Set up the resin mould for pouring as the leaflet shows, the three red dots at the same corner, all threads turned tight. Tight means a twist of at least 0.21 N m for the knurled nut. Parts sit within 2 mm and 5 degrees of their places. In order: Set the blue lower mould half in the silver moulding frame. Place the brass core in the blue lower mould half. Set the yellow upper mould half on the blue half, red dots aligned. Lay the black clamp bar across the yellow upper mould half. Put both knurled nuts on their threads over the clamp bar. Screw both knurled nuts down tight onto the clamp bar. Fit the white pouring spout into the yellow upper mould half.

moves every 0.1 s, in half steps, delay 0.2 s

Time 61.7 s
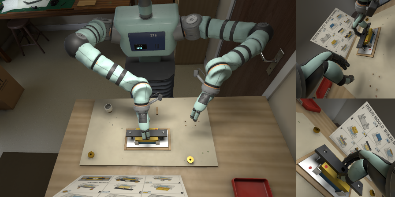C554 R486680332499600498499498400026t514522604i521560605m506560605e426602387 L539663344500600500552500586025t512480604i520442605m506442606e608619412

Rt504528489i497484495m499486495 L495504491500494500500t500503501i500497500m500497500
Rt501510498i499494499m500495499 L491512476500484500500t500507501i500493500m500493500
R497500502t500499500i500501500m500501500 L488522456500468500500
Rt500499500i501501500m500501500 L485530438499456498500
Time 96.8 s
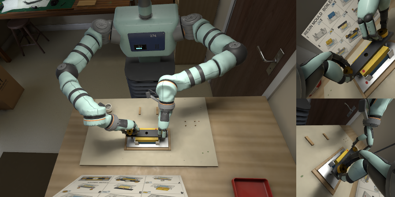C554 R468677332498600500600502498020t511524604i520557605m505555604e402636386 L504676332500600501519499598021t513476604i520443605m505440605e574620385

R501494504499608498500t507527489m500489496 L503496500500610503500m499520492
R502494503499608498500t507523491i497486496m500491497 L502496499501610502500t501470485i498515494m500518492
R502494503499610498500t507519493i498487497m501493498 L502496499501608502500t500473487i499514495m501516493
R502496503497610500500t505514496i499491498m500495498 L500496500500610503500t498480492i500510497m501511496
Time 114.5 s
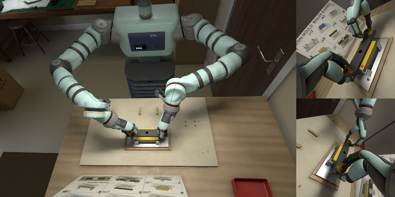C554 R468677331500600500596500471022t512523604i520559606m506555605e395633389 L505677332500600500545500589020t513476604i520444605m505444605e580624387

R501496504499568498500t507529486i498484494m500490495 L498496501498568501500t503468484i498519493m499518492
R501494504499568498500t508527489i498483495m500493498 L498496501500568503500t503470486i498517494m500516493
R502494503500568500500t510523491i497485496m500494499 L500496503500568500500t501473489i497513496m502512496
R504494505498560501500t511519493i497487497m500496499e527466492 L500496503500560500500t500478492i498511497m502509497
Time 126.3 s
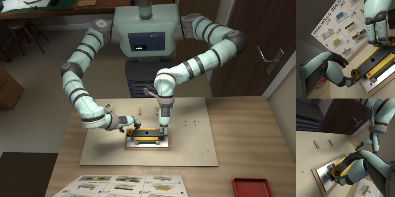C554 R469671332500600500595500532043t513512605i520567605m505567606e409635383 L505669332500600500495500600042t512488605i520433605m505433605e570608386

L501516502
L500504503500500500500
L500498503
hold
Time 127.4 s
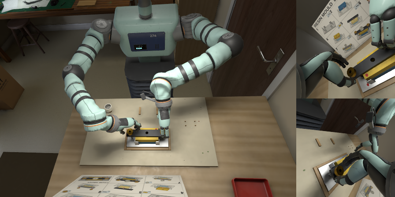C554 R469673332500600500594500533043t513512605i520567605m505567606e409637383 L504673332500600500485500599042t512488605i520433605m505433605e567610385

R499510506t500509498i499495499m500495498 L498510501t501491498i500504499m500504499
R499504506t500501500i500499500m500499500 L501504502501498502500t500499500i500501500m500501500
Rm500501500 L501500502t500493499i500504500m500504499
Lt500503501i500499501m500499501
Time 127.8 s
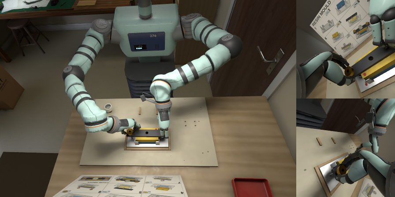C554 R469676333500600500594500533030t513518605i520561605m505561605e409639383 L504676332500600500485500599030t513482604i520439605m505439605e567611384

Rm500501500
R500498503
R500502500500496500500 L500500503500496500500t500502500m500499500
R500504500500498500500 L500502503498498501500
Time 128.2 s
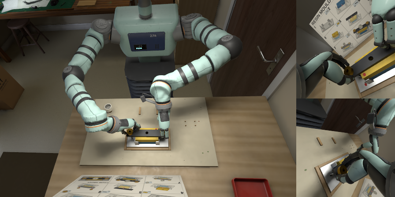C554 R468677333500600500594500533031t513518605i520561605m505561605e408639384 L504677332500600501484499599029t513481605i520439606m505439605e567611384

R500502503500524500500 L501500502497524500500
R500498503500552500500t500504500i500497500m500497500 L502498503500552500500t500496500i500504500m500503500
R500498503500564500500t500506500i500494500m500492500 L501496504500564500500t500495500i500506500m500505500
R500498503500560500500t500506500m500495500 L500496503498562501500t500495500i500506500m500505500
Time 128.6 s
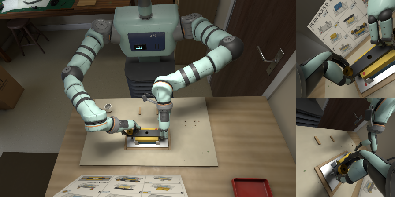C554 R468678332500600500596500527031t513517605i520561605m505561605e407640384 L504677332500600500491500600031t513483605i520439606m505439605e569613385

R500498503499536498500t500503500i500494500m500495500 L501498502498538501500t500495500i500501500m500503500
R500498503499516498500t501508498i499496499m500497499 L501498502500516500500t499500500i500503500m500501500
R500498503500528500500t504524492i498490497m499490496 L500498503501526502500t501486496i499510497m500507497
R500498503500548500500t506537482i497483493m499483491 L500498503501548502500t502471488i498518494m500515494
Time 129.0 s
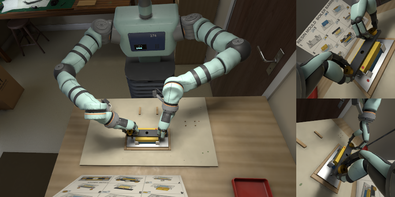C554 R469678333500600500599500486023t511520605i521556606m506556606e397639388 L504677332500600500532500595023t513478605i520442606m505442606e578618387

R500498503500556500500t508540479i497481492m499481490 L500498503500558500500t503466484i498519492m499517492
R500496503500558500500t510537482m499481491 L500496503500558500500t501471487i498517494m500514494
R500496503500560500500t511529488i496486495m498485494 L500496503500558500500t500469485i497517494m500515493
R500496503500560500500t514531486i496486495m497483493 L500496503498560501500t498466483i496518493m501516493
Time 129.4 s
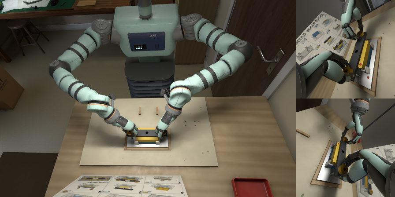C554 R468678333500600500588500452018t506525604i522553605m507555605e393636390 L504678332500600500563500578017t517475604i521446605m504445605e581621388

R500496503500558500500t517532486i496486495 L500496503498560501500t496465482i496520492m500517492
R500496503500554500500t518533484i496485494m498483492 L500496503500556500500
R500496503500536500500t519531486i496486495m498484493e515480493 L498496504500536500500t493466482
Rt520529487i496487495m499485493 Lt491468483m500515493
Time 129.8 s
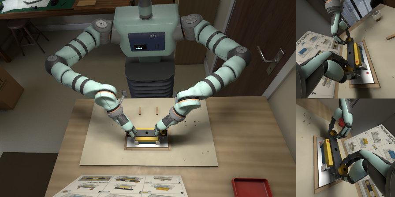C554 R468678333500600500559500419017t503525603i522553605m506555605e391630391 L504678332500600500590500544016t522474604i520445605m504446604e582628388

Rt519529487m501487494
Rt517527489m501490496 Lt489469484i499518493m501514493
R502496503500500500500t516526489 Lt489471485i499515494
Ri495483494 Li498511495
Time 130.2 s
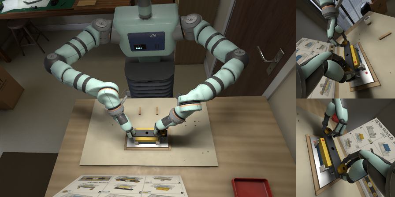C554 R468678332500600500550500413016t508525604i522555605m504552604e392627391 L504678332499600501594500534013t520473604i519449604m503446604e581630387

Lt490471485i497509496
hold
Rt512522491i497485495m500492496 Lt491475488i499509496m500513494
R505498503500498500500t505510498i499493499m500497499 L505496496499498498500t496489496i500504499m500506498
R507498505501494502500t500499500i501500500m500501500 L505496496499494498500t501500500i501500500m499500500
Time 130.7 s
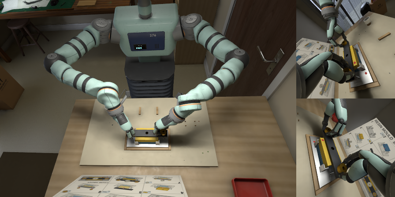C554 R467678332500600499550499413018t511525604i520557605m504552605e392627391 L504677333499600501594500534014t518473604i519450604m505445605e581630387

R507498505503492500500i501501500m500501500 L503496498500490500500t500501500i499499500m500499500
R507498505502488499500t501499500i500502500m500501500 L504496499500488500500t499501500i499499500m500499500
R504498505500468500500t501499500i500502500m500502500 L504496499499468498500t499501500i499498500m500498500
R504498505500442500500t501496500i500505500m500504500 L504498499499442498500t498504500i500496500m500496500
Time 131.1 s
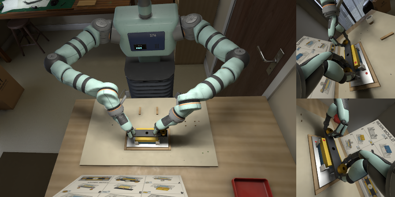C554 R468678332500600500554500416022t509522604i521558606m504554605e392627391 L504677332500600501592500539018t520476604i520448605m505443605e581630387

R504498505502426499500t502494500i500506500m501507500 L504498502500428500500t495506500i500493500m500494500
R502498503500424500500t503502500i500498500m502502500 L502496503500424500500t492500500i500497500m500501500
R500498500500424500500t502506500i500494500m501501500 L501496502499424498500t494496500i500498500m500505500
R500498500502426499500t501506500i500491500m501500500 L500496503498426501500t497495500i500499500m500510500
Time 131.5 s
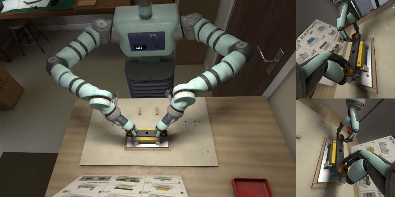C554 R468678333499600500585500448031t511518604i520563606m504560605e391631391 L505678332500600501567499575028t517481604i520441605m505438605e582623388

R500498503502450499500t501500500i500493500 L500496503498450501500t500496500m500499500
Rt500504499i499497499m500498500 Lt501496499i499501500m500502499
R502498503498514501500t501520494i498490497m499491497 L498496504499514498500t503480494i499509498m499509496
R500498503498540501500t503534485i497484493m499484493 L498496504500540500500t505468486i498517496m499517493
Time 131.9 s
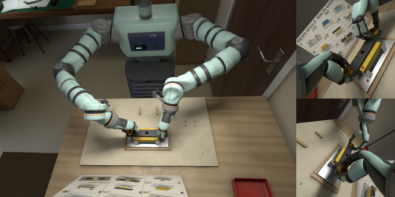C554 R468678332500600500599500488025t513521605i521557606m506560605e397637388 L504677332499600500530500596024t512478604i520440605m505442606e577616387

R500498503500550500500t505540479i497481492m499483492 L500496503500550500500t505465482i498518494m499518491
R501498502500550500500t506538480m500485493 L498496501500550500500t503471487i498514496m500515493
R500496500500550500500t509538480i497481493m500484494 L498496501500550500500i498515495m501515493
R499496498500552500500m499484493 L497496502500552500500t500468484i498517494m501516493
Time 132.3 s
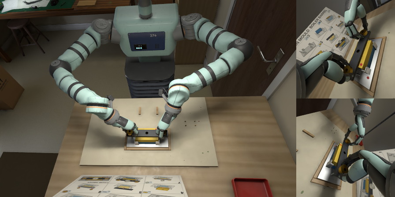C554 R468678333500600500594500466019t510523604i520554605m505556604e394635390 L505677332500600500551500586019t514474604i520443605m504443605e580619388

R499496498499552498500t514538480 L495496504501552502500t499465481i498520493m501517492
R499496498497552500500t516537481i498484494 L495496507501552502500t496465481
R496496498498538501500t519535483i498487495m499484493 L495496507500538500500t494466481
R498496501500518500500t517530488i498488496m500489496 L493496508500518500500t493470485i499518494m500513494
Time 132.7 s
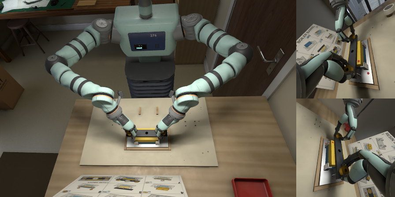C554 R469678333500600500575500433017t502524603i520552605m505556604e391630391 L505677332500600500579500561017t521473604i519442605m504446604e582624388

Rt508513497i498495498m501496498 Lt496487496i500508498m500505498
Rt500499500i499501500m500501500 L495496509500504500500t499500500i500499500m500499500
Rt500499500i499501500m500502500 Lt498501500m501498500
Rt500498500i499502500m500502500 Lt498502500i500498500m501497500
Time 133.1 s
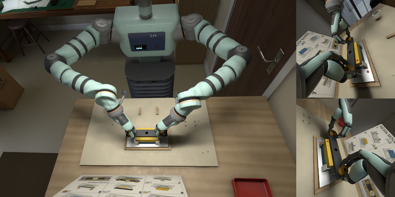C554 R469678332500600500562500422016t502525603i522552605m504555604e391627391 L505678331500600500588500548017t523474604i520442605m504447604e582627388

R497496502t501498500i499503500m500503500 Lt498502500i500498500m500498500
Rt502495500i499504500m500505500 Lt499504500i500495500m500496500
Rt506492501i499509500m500508501 Lt495508500m500494500
Rt508494501i499509500 Lt494507500i500498500m501493500
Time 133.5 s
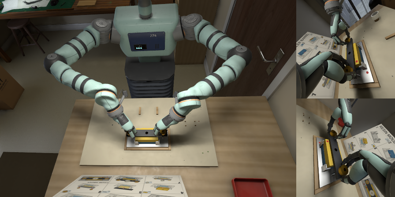C554 R468678333500600500562500421023t501522603i521556605m504558604e392627391 L505677332500600500589500546024t522477604i520439605m504442605e582627388

Rt508497501i499506500m501502501 Lt493505500i500501500m501497500
Ri500501500m501499500
Rt503500500
Rt502500500m500499500
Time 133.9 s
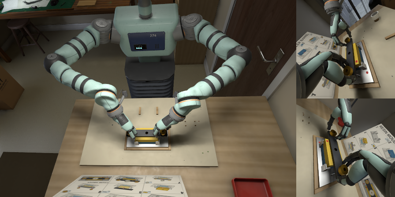C554 R468678332500600500562500421037t510515604i520564605m505565605e392627391 L504677332500600500589500546035t515484604i520436605m505436605e582627388

Lt499500500
hold
Rt501501500i500499500m500499500 Lt499499500i500501500
R501496502500498500500t501503500 L498496501500496500500t500498500
R501496502500490500500t501512498i499495499m500494498 L497496502500490500500t500488498i500506499m500505499
R500496503500460500500t500500501i500500501m500499500 L498496504500460500500t500499500i500501500m500503500
R500498503500424500500t501509498i500495499m500495499 L500498503500424500500t500492499i500505500m500504500
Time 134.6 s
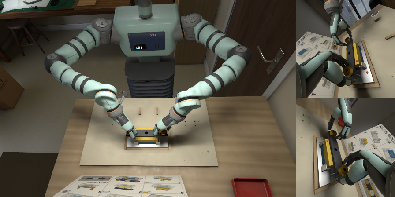C554 R468678332500600500562500422034t513516604i520563605m505563605e392627391 L504677332500600500588500547034t513484604i520438605m505436605e582627388

R501496502500406500500t502519495i499491498m500492498 L498496504500404500500t502483495i499509498m500508498
R498498501500404500500t503533486i498482495m499484494 L497496502500402500500t503469487i498517495m499515494
R500496500500434497500t503535483i498484495m499484494 L500496500497434500500t505467484i498518494m499517493
R503496500500474497500t500534483i498483495m500483493 L502494499497474500500t508466484i498517494m499518493
